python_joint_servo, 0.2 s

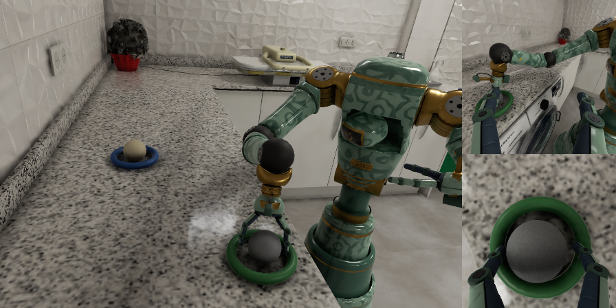R joints 61 19 -44 80 -135 90 -77, 529 -77 34, 35 16 -92, 43 -90 0, 75, tips 0 -43 97, 0 43 97. L joints 42 33 -9 101 -60 90 -143, 378 102 195, -15 -97 -18, -98 16 -7, 83, tips 0 50 96, 0 -49 97. Torso joints 378. Camera 974 98 448, -77 -46 -44, -55 83 8
right.servo_j([1.068, 0.340, -0.768, 1.397, -2.358, 1.575, -1.345])
right.gripper.move(0.075)
right.move_thumb(0.000, -0.043, 0.097)
right.move_index(0.000, 0.043, 0.097)
left.servo_j([0.741, 0.584, -0.161, 1.756, -1.047, 1.569, -2.496])
left.gripper.move(0.083)
left.move_thumb(0.000, 0.050, 0.096)
left.move_index(0.000, -0.049, 0.097)
torso.move(0.378)

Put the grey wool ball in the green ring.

right.servo_j([1.070, 0.342, -0.767, 1.404, -2.356, 1.581, -1.342])
right.move_thumb(0.000, -0.044, 0.096)
